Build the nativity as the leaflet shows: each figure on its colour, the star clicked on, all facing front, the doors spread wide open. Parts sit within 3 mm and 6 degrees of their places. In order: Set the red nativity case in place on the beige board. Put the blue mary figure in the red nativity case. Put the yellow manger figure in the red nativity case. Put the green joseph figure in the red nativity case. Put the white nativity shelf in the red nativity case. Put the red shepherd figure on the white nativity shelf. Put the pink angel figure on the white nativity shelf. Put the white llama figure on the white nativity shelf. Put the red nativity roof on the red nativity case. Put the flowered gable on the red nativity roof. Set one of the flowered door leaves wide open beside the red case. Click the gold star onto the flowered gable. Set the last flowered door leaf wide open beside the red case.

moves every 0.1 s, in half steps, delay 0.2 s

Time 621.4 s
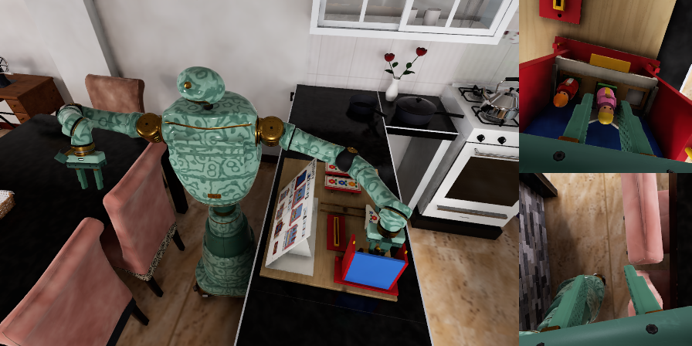C543 R351680428498594467400500507046e313651503 L602726388501600501597499476031e583675458

hold
hold
L499502499
L497506497
L499508496
L499510496
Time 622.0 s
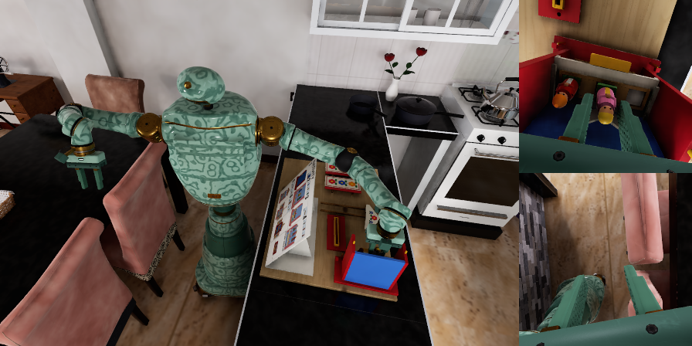C543 R351680428498594467400500507046e313651503 L601727388501600501597499476031e582676457

L497510494
L497510497
L499510499
L500510500
L500510500
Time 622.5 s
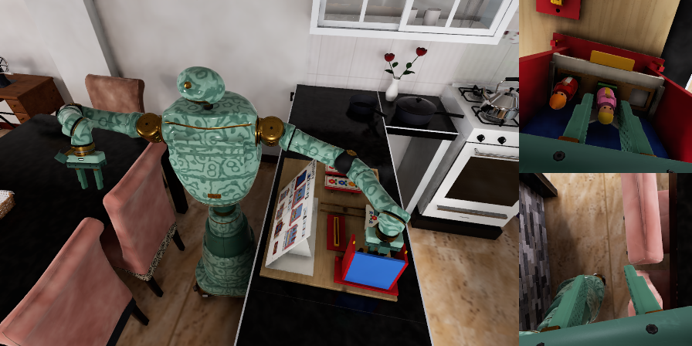C543 R351680428498594467400500507046e313651503 L601730387501600501597499476031e582677456

L500508500
hold
hold
L500500500500500500510
L500498500500500500506
L499484501
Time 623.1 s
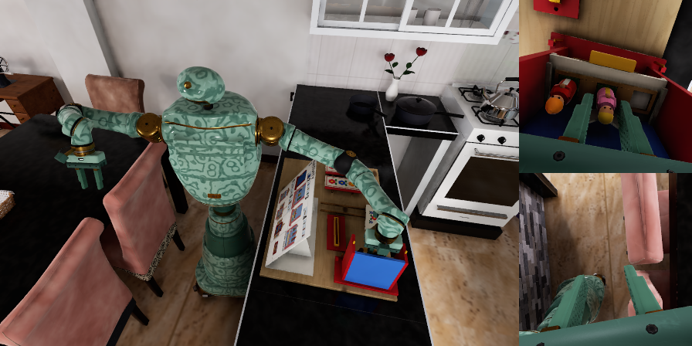C543 R351680428498594467400501507046e313651503 L601732387501600501597499476031e581678456

L499466501
L499444501
L500432503
L502426511
L509428524501502499500
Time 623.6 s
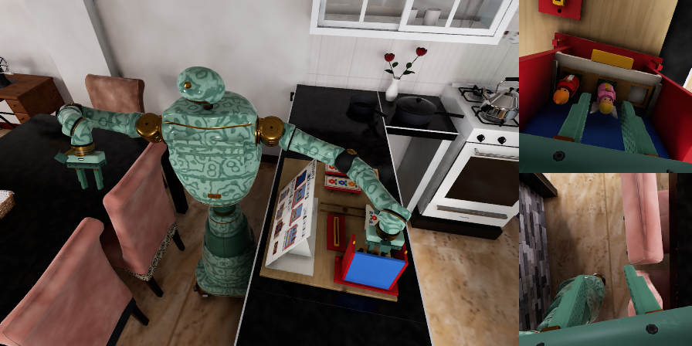C543 R351680428498594467400500507046e313651503 L601723387502600501597499476037e582674456

L521454557503504494500
L532482588505506493500
L541504609505508493500
L544514618506508495500
L541518620504506496500e508424602
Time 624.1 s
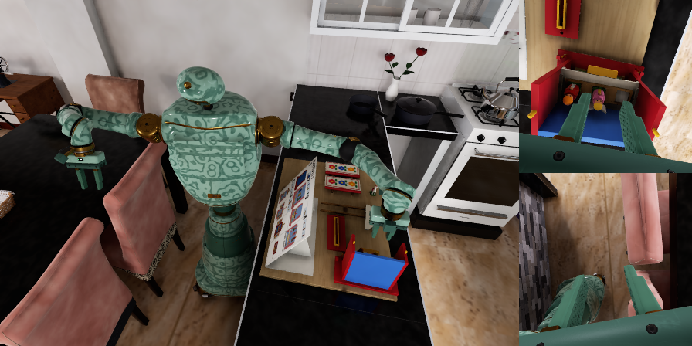C543 R351680428498594467400501507046e313651503 L606711401506600503596495473037e588663473

L541522620504502499500
L542528619503500500500
L541530618503498500500
L540534616501496501500
L541538615501496504503e483486564
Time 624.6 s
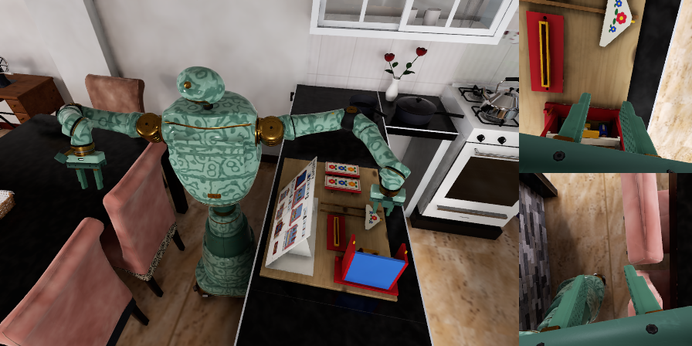C543 R351680428498594467400501507046e313651503 L617717432509599506595493469037e587647497

L540542613500494506500e485498560
L540546610498492504500e485504555
L538550609497490503500e487508548
L537552608497490503500e489516541
L536554606496488504500e490522536
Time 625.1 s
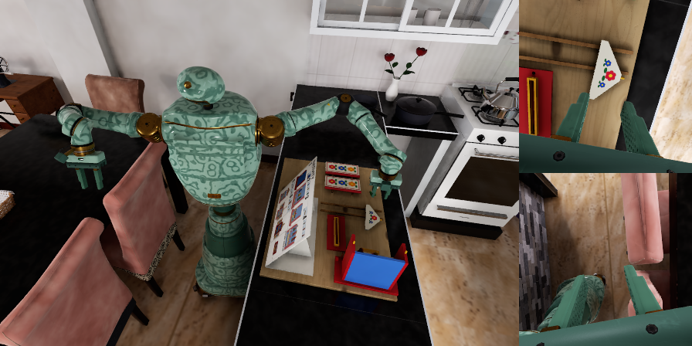C543 R351680428498594467400501507046e313651503 L628729462505600506597496475040e583646512

L536556606496486504500e493532531
L536558603496484504500e495540527
L535556599494484503500e496546523
L528546580496486501500e498544515
L521534557497490500500e500536508
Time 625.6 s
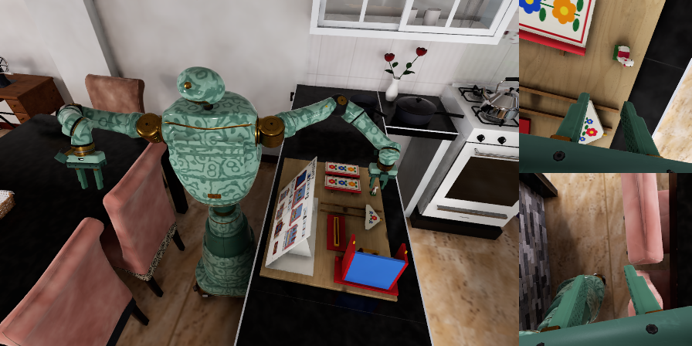C543 R351680428498594467400501507046e313651503 L637744490501600502599500487040e581655520

L510518529e501518501
hold
hold
L500498500
L501500501
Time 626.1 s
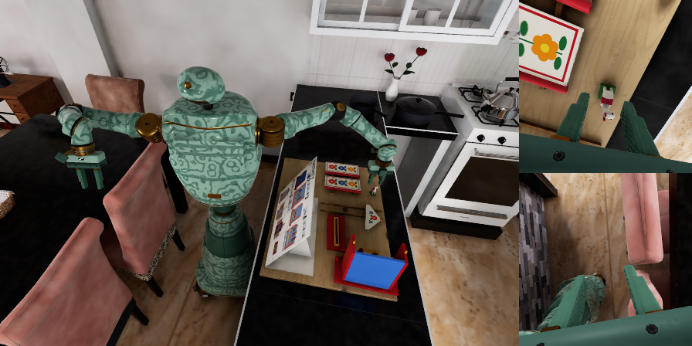C543 R351680428498594467400501507046e313651503 L641750500500600500600500493040e581660521

L504506496
L507514490501500501500
L506526492
L503538494
L501538499
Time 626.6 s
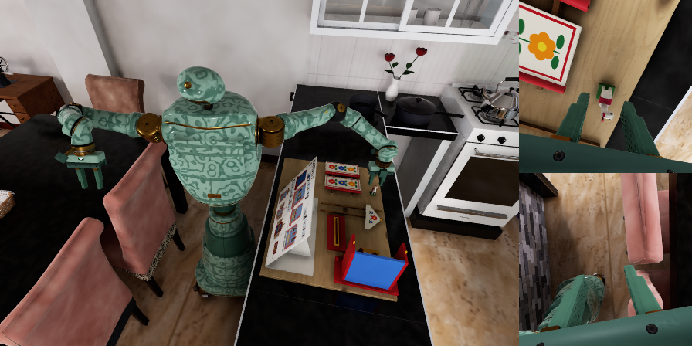C543 R351680428498594467400501507046e313651503 L642752499500600500600500493040e582662519

L500530500
L499518501
L500510500
hold
L500500500
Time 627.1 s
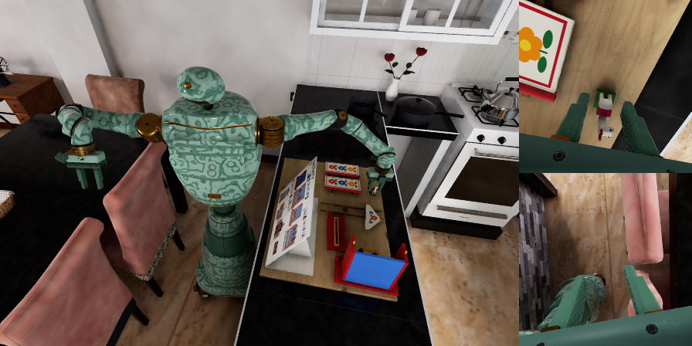C543 R351680428498594467400501507046e313651503 L642760499500600500600500493040e583667516

hold
L499500501500500500468
hold
hold
hold
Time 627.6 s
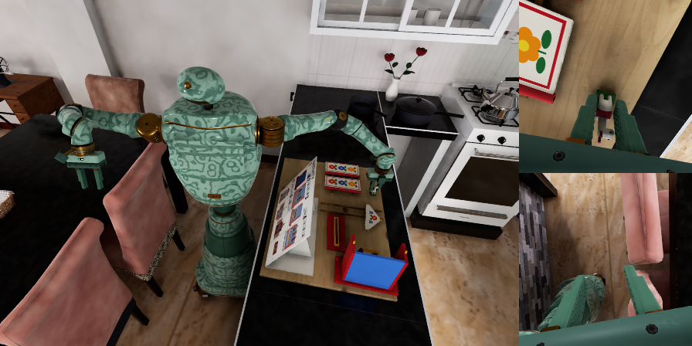C543 R351680428498594467400501507046e313651503 L642760499500600500600500493016e583667516

L500492500
L500478500
L500468500
L500466500
L500474500
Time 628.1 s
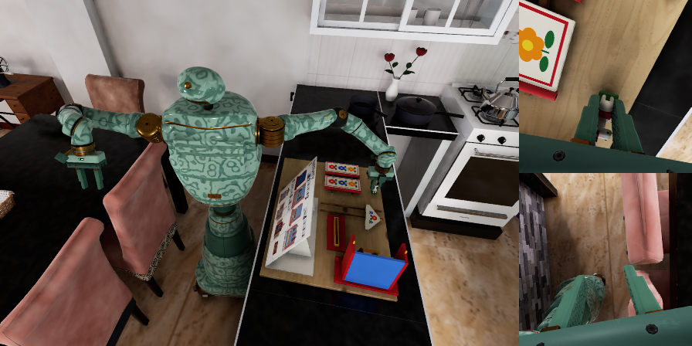C543 R351680428498594467400500507046e313651503 L642756499500600501600500493016e583664517

L500488500
hold
hold
L491490470498488504500
L480478437498478507500
